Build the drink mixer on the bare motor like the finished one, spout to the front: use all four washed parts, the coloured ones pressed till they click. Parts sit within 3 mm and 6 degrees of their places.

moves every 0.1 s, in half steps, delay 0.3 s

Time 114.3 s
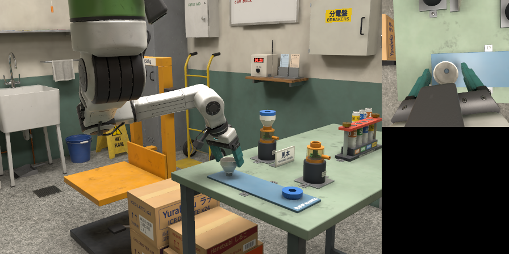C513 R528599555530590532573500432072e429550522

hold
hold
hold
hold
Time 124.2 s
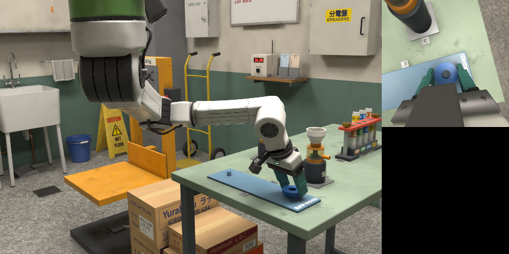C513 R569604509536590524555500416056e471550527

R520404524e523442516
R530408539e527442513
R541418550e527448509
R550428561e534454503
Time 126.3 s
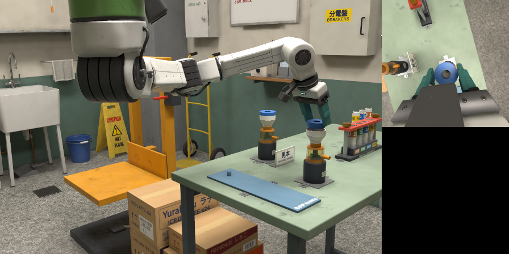C513 R594564541536590524555500416056e492525529

R500512500
R500516500e500502500
R498518500
R498520500
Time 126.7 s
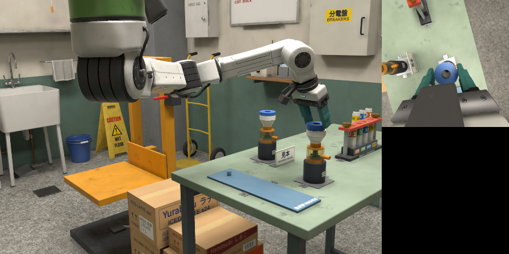C513 R594566540536590524555500416056e491526529

R498526500498498502500
R498528500
hold
hold
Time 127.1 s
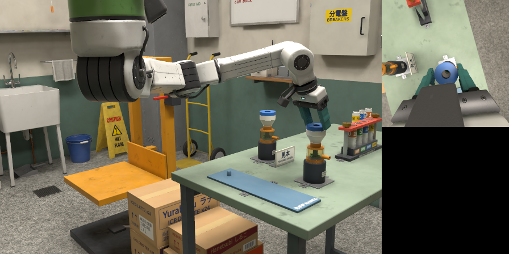C513 R594567540537590524555500416056e491526529

R498516500
R498508500
R498504500
R500502500
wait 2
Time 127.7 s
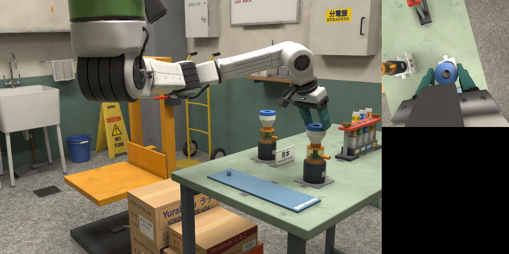C513 R594567540537590524555500417056e491526529

R498500500500500500510
R498500500500500500515
hold
R498500500500500502500
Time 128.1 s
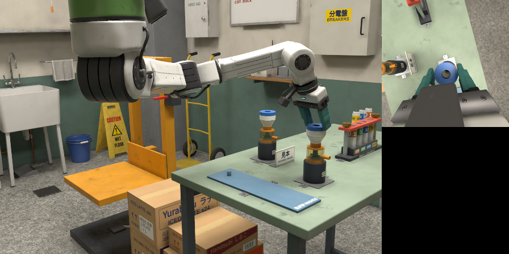C513 R594567540536590524555500417056e491526529

hold
hold
hold
hold
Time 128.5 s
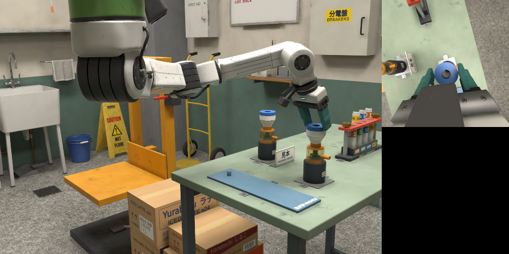C513 R594567540536590524555500417064e491526529

hold
R500484500500500500509
R500466498
R496440496
R489424491
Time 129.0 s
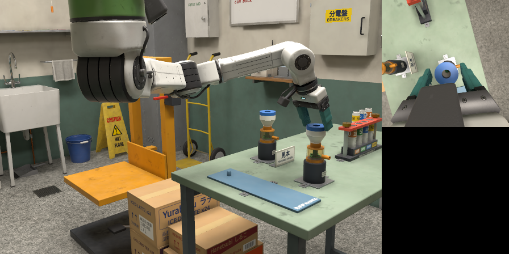C513 R594567540536590524555500417071e491526529

R481416488
R477420486e498488502
R477434486e500502500
R481452486
